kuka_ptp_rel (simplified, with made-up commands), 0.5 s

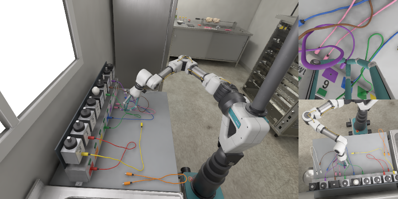R joints 104 64 -102 119 75 -68 -42, 648 -280 48, 38 9 -92, -19 98 1, 4, tips 0 -16 199, 2 0 199, -5 3 201. Torso joints 274. Base. Camera 533 520 781, -4 -79 -61, -100 -2 9

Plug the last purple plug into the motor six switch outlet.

PTP_REL {A1 0.29, A2 -3.70, A3 -1.53, A4 -3.31, A5 -2.28, A6 -0.18, A7 7.20}
GRIP(5.1)
SET_torso({t1 -1.9})
